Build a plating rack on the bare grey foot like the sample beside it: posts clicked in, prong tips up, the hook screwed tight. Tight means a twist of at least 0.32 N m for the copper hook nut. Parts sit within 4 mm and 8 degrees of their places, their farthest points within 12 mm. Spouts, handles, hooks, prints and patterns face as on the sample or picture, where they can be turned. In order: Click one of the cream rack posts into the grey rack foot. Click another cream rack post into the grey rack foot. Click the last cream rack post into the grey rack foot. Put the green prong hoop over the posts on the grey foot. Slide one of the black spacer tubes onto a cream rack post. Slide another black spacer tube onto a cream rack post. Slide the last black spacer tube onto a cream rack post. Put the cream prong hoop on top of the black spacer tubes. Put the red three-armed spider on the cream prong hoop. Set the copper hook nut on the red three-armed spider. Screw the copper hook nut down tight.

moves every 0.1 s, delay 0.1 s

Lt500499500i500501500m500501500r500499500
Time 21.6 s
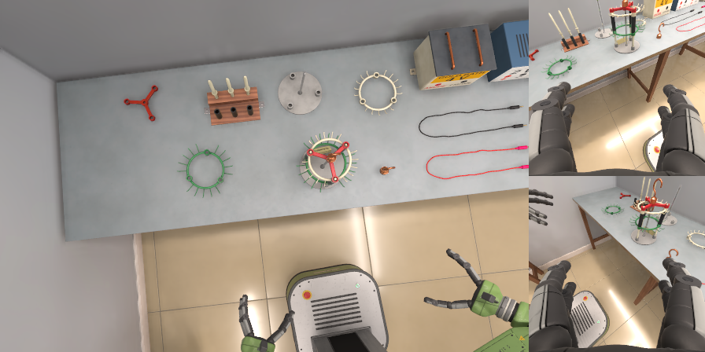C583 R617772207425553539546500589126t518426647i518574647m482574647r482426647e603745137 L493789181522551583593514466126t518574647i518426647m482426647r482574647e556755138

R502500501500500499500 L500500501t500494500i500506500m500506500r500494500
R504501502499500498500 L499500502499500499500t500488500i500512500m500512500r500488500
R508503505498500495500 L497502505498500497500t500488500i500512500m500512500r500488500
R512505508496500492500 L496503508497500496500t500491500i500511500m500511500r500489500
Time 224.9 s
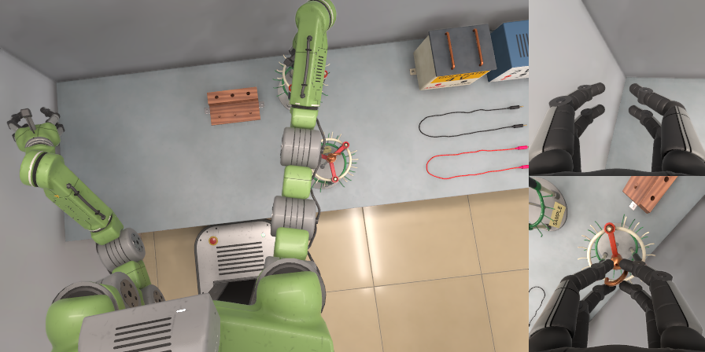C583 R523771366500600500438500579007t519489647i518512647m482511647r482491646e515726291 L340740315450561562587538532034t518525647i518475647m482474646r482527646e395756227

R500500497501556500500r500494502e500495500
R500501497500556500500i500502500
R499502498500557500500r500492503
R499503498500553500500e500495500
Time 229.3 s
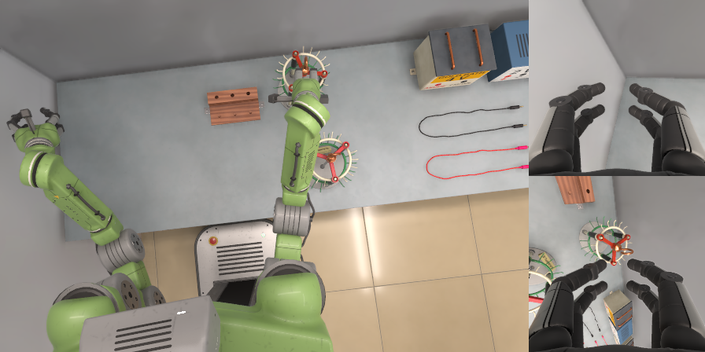C583 R520746339506585553499447585025t519480647i518521647m482521647r482479647e510748250 L340740314450561562587538532034t518525647i518475647m482474646r482527646e395756227

R505514532482498501500t500502500i500498500m500498500r500502500
R505514532482498501500t500502499i500497499m500497499r500503499
R504514532482498502500t500513495i500482493m500483493r500518493
R504515532482498502500t500500501i500500501m500500501r500500501e506464549
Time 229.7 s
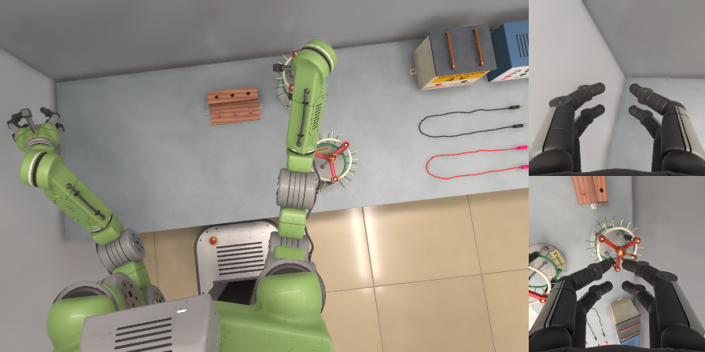C583 R522753353502596527498473596013t519486646i518515646m482514645r482486646e513733267 L340740315450561562587538532034t518525647i518475647m482474646r482527646e395756227

R504514530483498501500t500504499i500493498m500493498r500507498e505466548
R503513526485499501500t500493503i500508504m500508504r500492503 Le499501502
R502512517490499501500m500505502
R501510508495499500500
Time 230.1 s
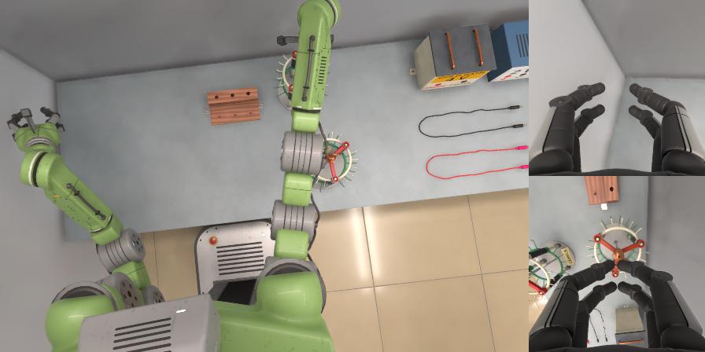C583 R524759364500600502496498600005t519488645i518510645m482510645r482490645e515717286 L340740315450561562587538532034t518525647i518475647m482474646r482527646e396756226

R501506502i500503501r500497501
R500502499501500500500
hold
hold
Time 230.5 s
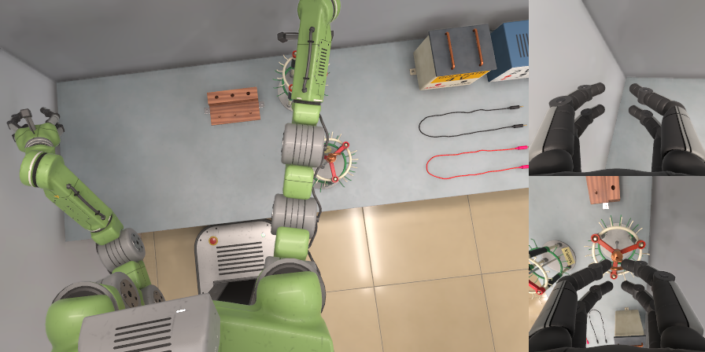C583 R524761366500600500495500600013t519486646i518514647m482514646r482486646e515714291 L340740314450561562587538532034t518525647i518475647m482474646r482527646e395757227

hold
hold
R499499499
hold
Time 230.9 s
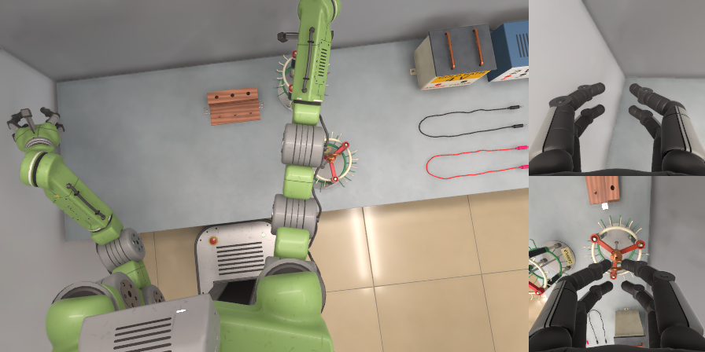C583 R524762366500600500495500600013t519485646i518514647m482514646r482486646e515715290 L340740315450561562587538532034t518525647i518475647m482474646r482527646e395756227

R499499498
hold
hold
R500508498500505500500t500502500i500498500m500498500r500501500
R500517498500509500500t500504499i500494498m500495499r500505499
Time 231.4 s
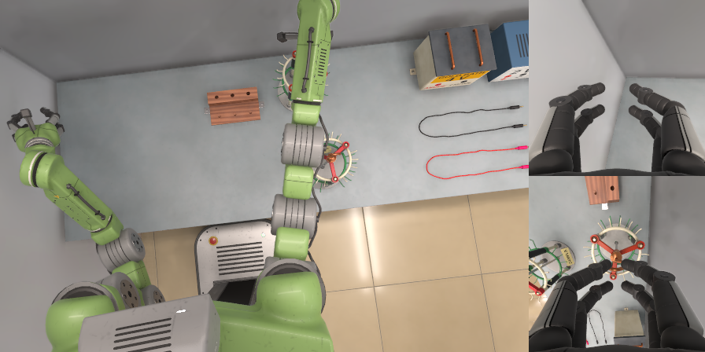C583 R524762366500600500496500600013t519486646i518514647m482514646r482486646e515715291 L340740314450561562587538532034t518525647i518475647m482474646r482527646e395756227

R500522497500511500500t500514494i500479490m500480491r500520491
R500521498500513500500t500501500i500498500m500499500r500501500
R500513498500523500500t500510496i500486494m500486494r500514494
R500504498500533500500t500497502i500506503m500505503r500495503
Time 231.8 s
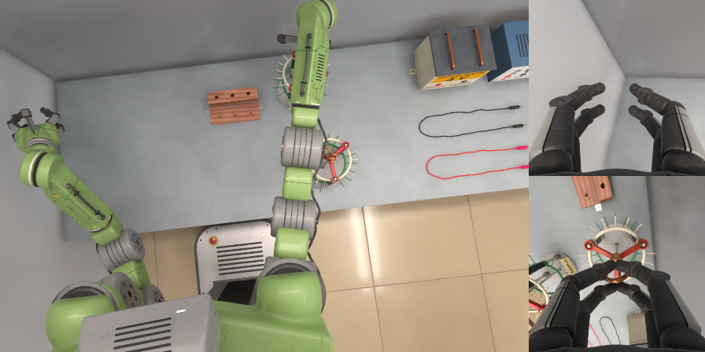C583 R524771366500600500515500599000t519491645i518506644m482507644r482493644e515720290 L340740315450561562587538532034t518525647i518475647m482474646r482527646e395756227

R500502498500538500500t500501500i500498500m500497500r500503500e499502501 Le500499501
R500506498500539499500t500497502i500506503m500505502r500495502
R500506498500539500500i500505502e499506501 Le500499501
R499506498500539500500i500507503r500494503e500503500
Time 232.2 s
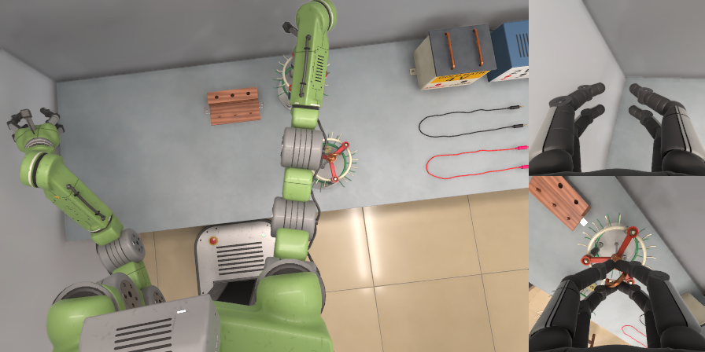C583 R524772366500600500564500577000t519490646i518505645m482509646r482494644e515720290 L340740314450561562587538532034t518525647i518475647m482474646r482527646e396756227

R499507499500540500500i500508503r500493503e500503500
R499508499499538500500i500509503r500492504e500505501 Le500499501
R499508499499525501500i500510504r500491504
Ri500511504r500489504
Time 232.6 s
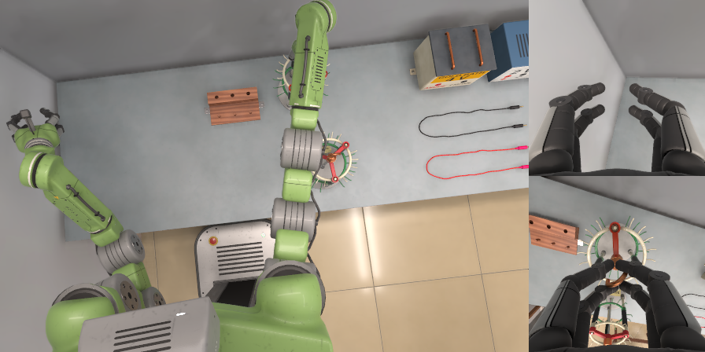C583 R524772366500600500594500535001t519489647i518506645m482511646r482495644e515720290 L340740314450561562587538532034t518525647i518475647m482474646r482527646e396756226

Ri500512504r500487505
Rr500486505
R500508499500505500500i500514505r500485505
R500508499500516500500r500484505
R500508499499528500500i500515505r500483506e500503500 Le500499500
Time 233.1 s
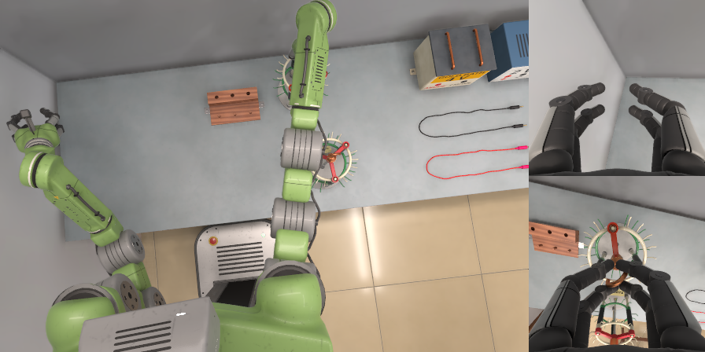C583 R524772366500600500595500531001t519489647i518506645m482511646r482495644e515720290 L340740314450561562587538532034t518525647i518475647m482474646r482527646e396756226

R500508499499535500500i500516505r500482506e500504501
R500508499499534500500i500517505r500480506e500503500
R500509499500522501500i500518505r500479506e500501500
R500509499500510501500r500478507e500502500
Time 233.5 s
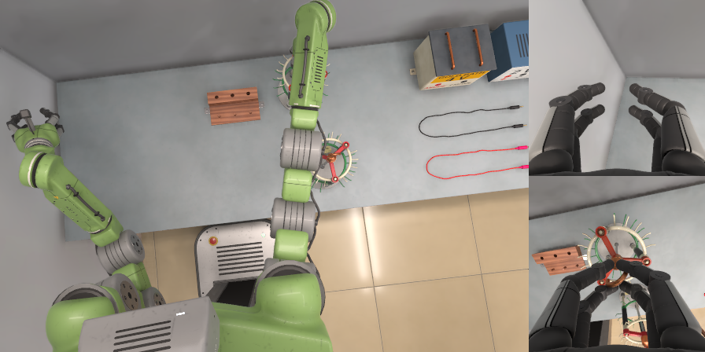C583 R524772366500600500600500492002t519489647i518507645m482511646r482495645e515720290 L340740314450561562587538532034t518525647i518475647m482474646r482527646e396756226

R500509499499505500500i500520506r500477507e500503500
Rr500476507
Ri500521506r500474507
R500509499499500500500t500497500i500524506m500502501r500471507
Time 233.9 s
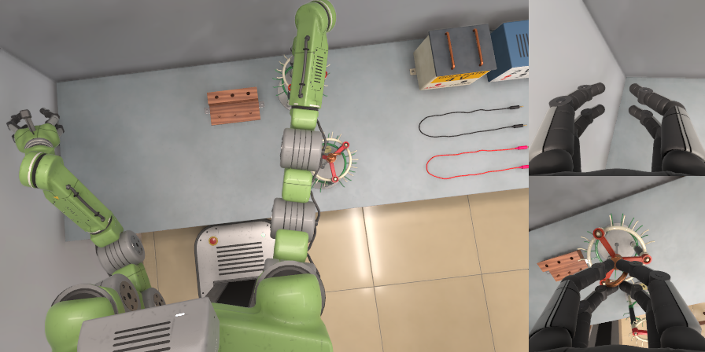C583 R523772366500600500599500485002t519489647i518507645m482511646r482495645e515719290 L340740314450561562587538532034t518525647i518475647m482474646r482527646e396755226

R500508499499480500500t500492500i500532504m500508500r500463505
R500506499499461501500t500487500i500540502m500513500r500454503
R501498499500467500500t500484500i500542498m500517500r500462497
R501485498501483500500t500485500i500510497m500516500r500495497
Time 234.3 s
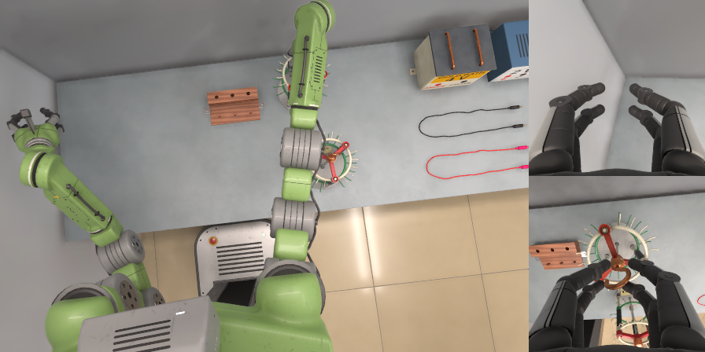C583 R523774366500600499599500515033t519482647i518531649m482517646r482465650e515721290 L340740315450561562587538532034t518525647i518475647m482474646r482527646e396755226

R500481496500492500500i500493498r500511498
R499480496500494500500i500485500m500506500r500516499
R499478498i500489500r500511499e500488504
R499477498501499500500
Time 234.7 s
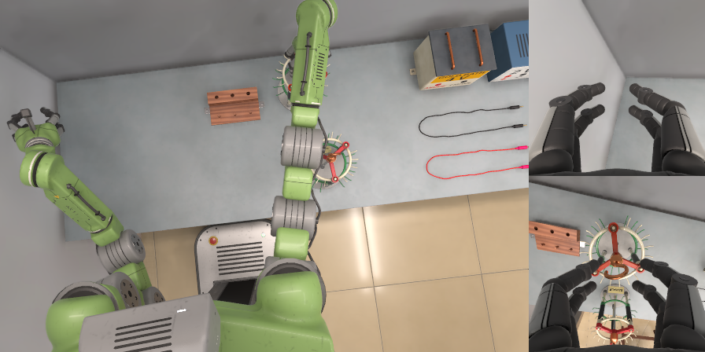C583 R524767366500600500594500533055t519468647i518539647m482532647r482462647e515718290 L340740314450561562587538532034t518525647i518475647m482474646r482527646e396755226

R499476492504500500500
R499476484509500499500
R498480475513500499500
R497483468516500498500
